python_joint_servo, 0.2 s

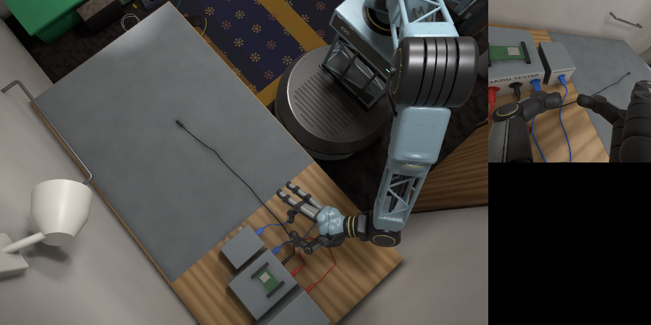R joints -28 50 17 105 93 -69 37, 716 275 127, 62 -57 -55, -47 -82 32, 24, tips 0 -25 158, 30 119 162, 0 22 160, -30 125 157. Torso joints 474. Camera 831 188 1207, -13 -14 -98, -74 67 0
arm.servo_j([-0.496, 0.873, 0.302, 1.825, 1.629, -1.205, 0.642])
arm.gripper.move(0.024)
arm.move_thumb(0.000, -0.025, 0.158)
arm.move_index(0.030, 0.119, 0.162)
arm.move_middle(0.000, 0.022, 0.160)
arm.move_ring(-0.030, 0.125, 0.157)
torso.move(0.474)

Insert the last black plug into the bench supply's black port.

arm.servo_j([-0.443, 0.836, 0.293, 1.867, 1.705, -1.217, 0.710])
arm.move_index(0.030, 0.124, 0.156)
arm.move_ring(-0.030, 0.126, 0.157)
